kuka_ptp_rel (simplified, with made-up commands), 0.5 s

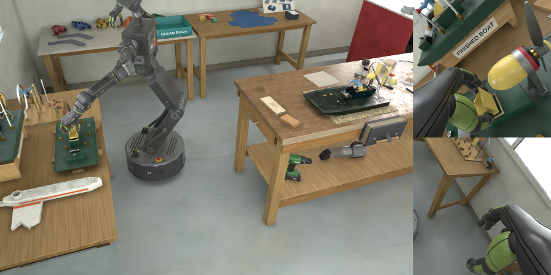R joints 10 71 35 119 112 -104 -18, 301 -356 294, 0 1 -100, 58 82 1, 64, tips 15 7 124, 24 86 125, 6 87 126, -10 41 66, -21 39 59. L joints 70 110 -92 56 134 -46 -45, 206 802 128, 1 0 -100, -91 -41 -1, 35, tips 15 -21 124, 24 -71 125, 6 -71 125, -10 -43 56, -22 -42 51. Torso joints 458. Base. Camera -663 2154 1231, 8 -78 -62, -99 -10 1

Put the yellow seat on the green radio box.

R: GRIP(64.7)
L: PTP_REL {A1 2.13, A2 -0.57, A3 -1.99, A4 -1.21, A5 1.83, A6 -0.41, A7 -2.98}
L: GRIP(20.4)
